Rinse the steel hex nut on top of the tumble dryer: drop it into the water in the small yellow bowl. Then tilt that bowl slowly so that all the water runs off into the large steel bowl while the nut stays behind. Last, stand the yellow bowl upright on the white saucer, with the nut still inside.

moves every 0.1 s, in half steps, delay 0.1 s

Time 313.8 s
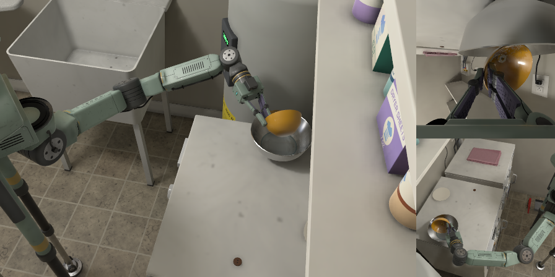C550 R545729464542531415590498544007e433733500

R499484488528500502500
R501480484534500502500e508454505
R503478480536500503500
R504478478538500503500
R504478476538502503500
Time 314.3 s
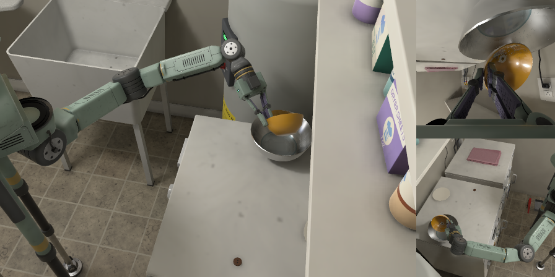C550 R545725460541554426590488542007e435721502

R506478472538502503500
R508482469538502503500
R509484461540504501500
R511488451538506501500
R519496433536508501500
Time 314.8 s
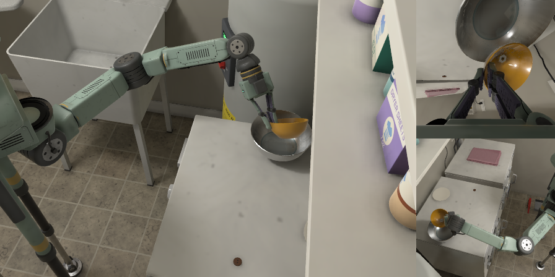C550 R547720452538577449591477534007e441704496

R528502418534512498500
R533508404530514496500
R533510400528514496500
R533512396528514496500
R535512396528516498500
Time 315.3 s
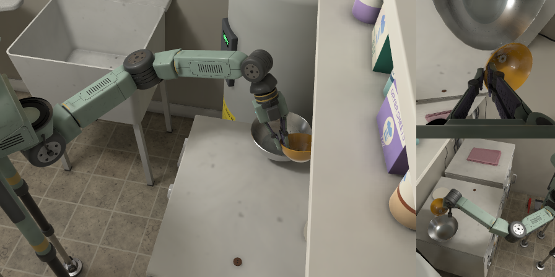C550 R554722429535588469594469515007e454694479

R535512398528516498500
R533514396528516496500
R533518398526514496500
R533524402524512496500
R530534410518510497500
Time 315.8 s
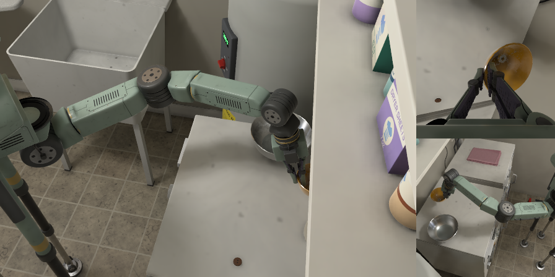C550 R563726402533594487594466494007e466690450

R528542416514508497500
R525548430510504497500
R520548441506502498500
R513540459
R508526476
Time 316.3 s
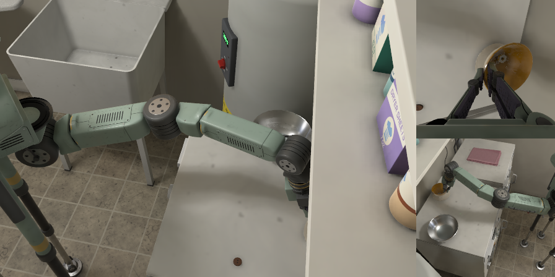C550 R569738383533594495593467486007e470695429

R505512490
hold
hold
hold
hold
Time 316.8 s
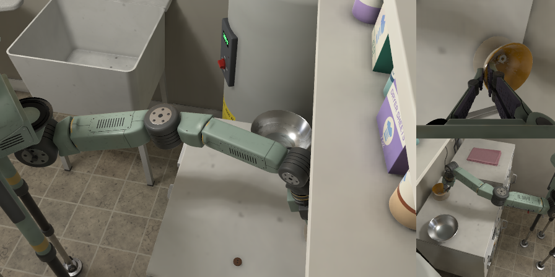C550 R570740381533594495593466486007e471696427

hold
R502504500
R502512500
R504520498
R504520498
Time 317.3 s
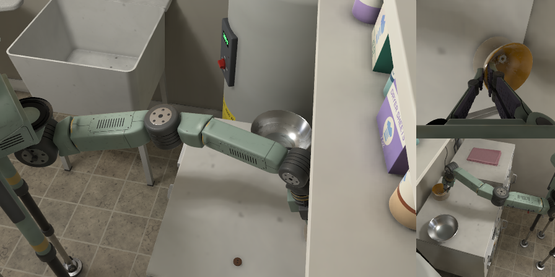C550 R570742381533594495593466486007e471697427

R502518498
R500510500
hold
hold
hold
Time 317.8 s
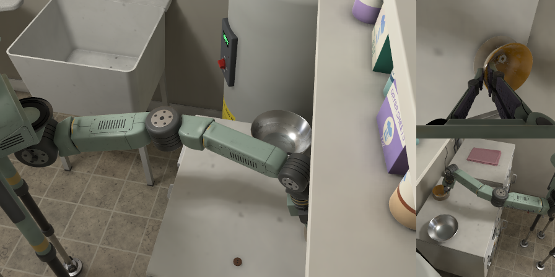C550 R570745381533594495593466486007e471698427

R500500500500502500523
hold
hold
hold
hold
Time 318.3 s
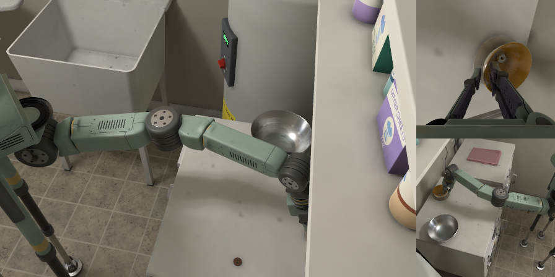C550 R570745381533594495593466485027e471699427

hold
R500496500
R496488500
R490472501
R482454503
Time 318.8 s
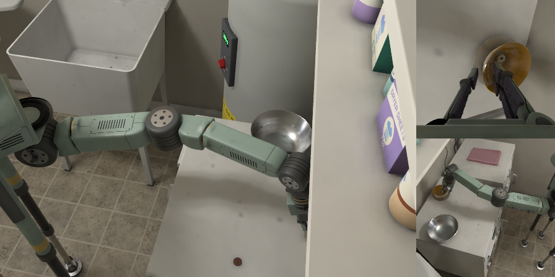C550 R570744381533594495593466485030e471697428

R472444506500500500509
R461440509
R453448511500500500520
R449456510
R455468509500500502514
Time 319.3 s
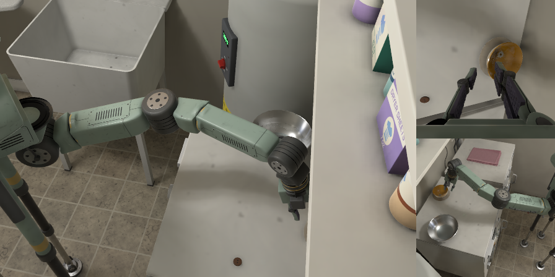C550 R561730383534594495593465485045e468689441

R467476508
R482488503
hold
hold
hold
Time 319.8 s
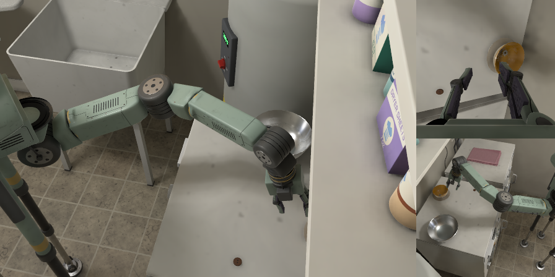C550 R555726384534594495593466485054e467686445

hold
R500500502
hold
R500500500
hold
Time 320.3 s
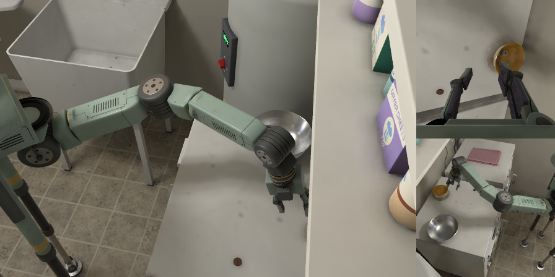C550 R555726384533594495593466485054e467686445

hold
hold
hold
hold
hold
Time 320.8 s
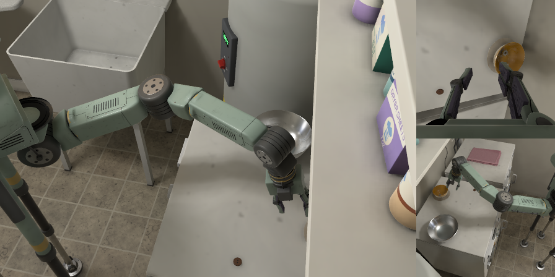C550 R555726384533594495593466485054e467686445

hold
hold
hold
hold
hold
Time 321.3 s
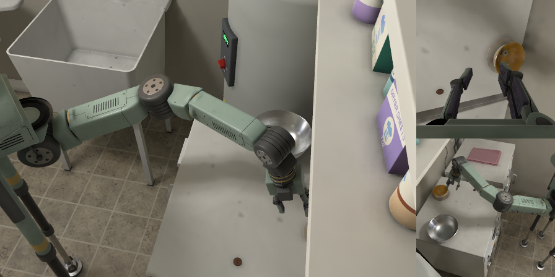C550 R555726384533594495593466485054e467686445

done
